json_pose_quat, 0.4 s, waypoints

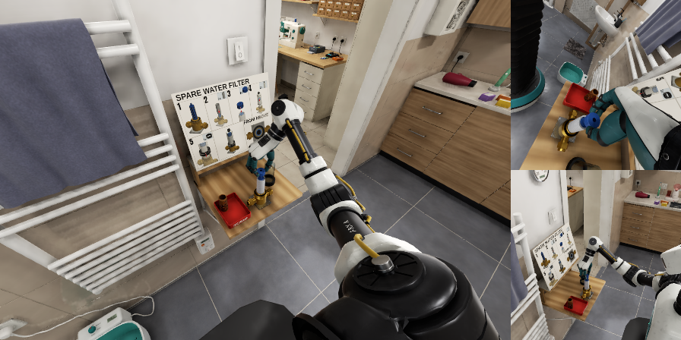R 492 -373 175, 0 0 -100, 18 98 1, 24, tips 15 25 124, 24 64 126, 6 65 125, -10 43 56, -22 42 51. Base. Head -35 43. Camera 70 -52 684, 59 -41 -69, -57 -82 1
{"arm": {"position": [0.492, -0.373, 0.175], "rotation": [0.002, 0.091, 0.996, 0.003], "gripper": 0.024, "thumb": [0.015, 0.025, 0.124], "index": [0.024, 0.064, 0.126], "middle": [0.006, 0.065, 0.125], "ring": [-0.010, 0.043, 0.056], "little": [-0.022, 0.042, 0.051]}, "base": [0.000, 0.000, 0.000], "head": [-0.603, 0.744]}

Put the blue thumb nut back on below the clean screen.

{"arm": {"position": [0.489, -0.372, 0.171], "rotation": [0.002, 0.092, 0.996, 0.003], "gripper": 0.010, "thumb": [0.016, 0.038, 0.121], "index": [0.022, 0.055, 0.124], "middle": [0.006, 0.060, 0.123], "ring": [-0.010, 0.044, 0.056], "little": [-0.021, 0.041, 0.051]}}
